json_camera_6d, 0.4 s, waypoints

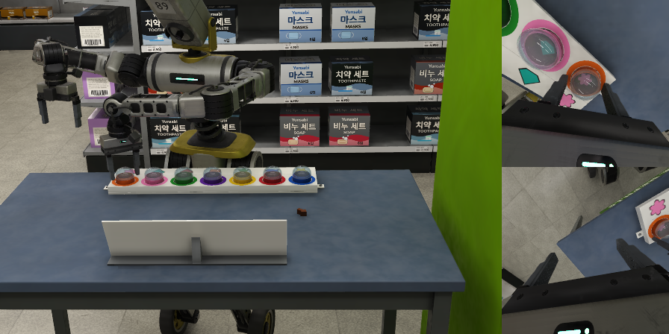R -580 -140 1970, 2 93 38, 93 12 -34, 110. L -372 18 1895, 3 92 38, -90 20 -40, 64. Base. Camera 779, -2 -92 -38
{"right": {"position": [-0.580, -0.140, 1.970], "rotation": [0.354, -0.359, 0.863, 0.935, 0.116, -0.335], "gripper": 0.110}, "left": {"position": [-0.372, 0.018, 1.895], "rotation": [0.445, 0.329, -0.833, -0.895, 0.196, -0.400], "gripper": 0.064}, "base": [0.000, 0.000, 0.000]}

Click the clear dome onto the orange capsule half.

{"right": {"position": [-0.580, -0.140, 1.971], "rotation": [0.353, -0.359, 0.864, 0.936, 0.115, -0.334], "gripper": 0.110}, "left": {"position": [-0.372, 0.008, 1.891], "rotation": [0.445, 0.329, -0.833, -0.895, 0.196, -0.400], "gripper": 0.064}, "base": [0.000, 0.000, 0.000]}
